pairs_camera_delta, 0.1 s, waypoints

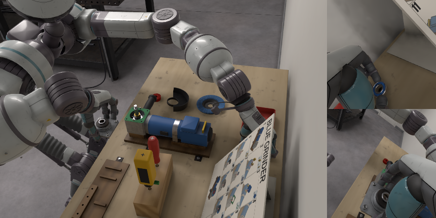R -187 51 952, 11 74 66, 32 -66 68, 67, tips 22 14 153, 34 102 155, 9 102 154. L 318 151 1039, 11 77 63, -71 -38 60, 17, tips 24 -31 133, 26 -83 135, 8 -54 93. Base. Camera 817, -9 -76 -65

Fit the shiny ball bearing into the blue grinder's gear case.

R: position x=+0 y=+0 z=+0 rotation rx=+0.1 ry=-0.2 rz=+0.1 grip=-14 thumb thumb_x=+4 thumb_y=+43 thumb_z=-10 index index_x=-3 index_y=-22 index_z=-3 middle middle_x=-2 middle_y=-23 middle_z=-6 | L: rotation rx=+0.0 ry=-0.1 rz=-0.2 grip=-17 thumb thumb_x=+1 thumb_y=-11 thumb_z=-4 index index_x=+2 index_y=+11 index_z=-5 middle middle_x=+0 middle_y=+0 middle_z=-5 | base forward=+0 left=+0 turn_left=+0.0
